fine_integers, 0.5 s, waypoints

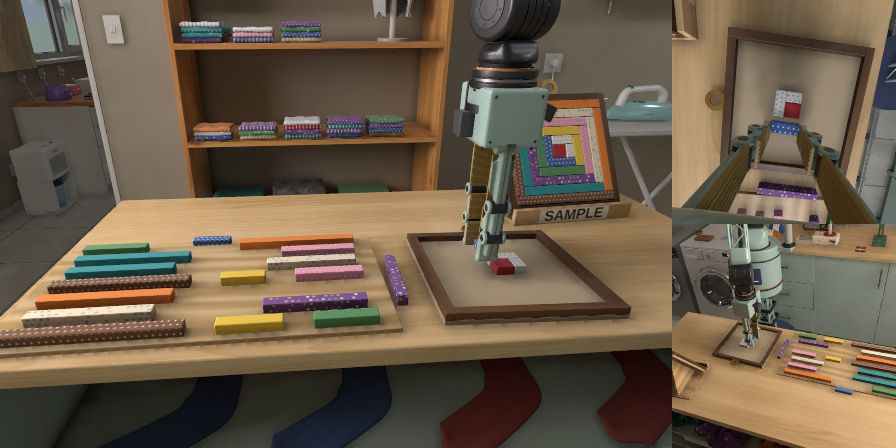R 729 272 63, 0 0 -100, -100 4 0, 48. Base. Camera 105 560 371, 91 -7 -40, -8 -100 0
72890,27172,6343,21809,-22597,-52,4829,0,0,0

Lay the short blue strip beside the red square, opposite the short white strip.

72839,26906,4261,21797,-22646,-55,4058,0,-3,-1
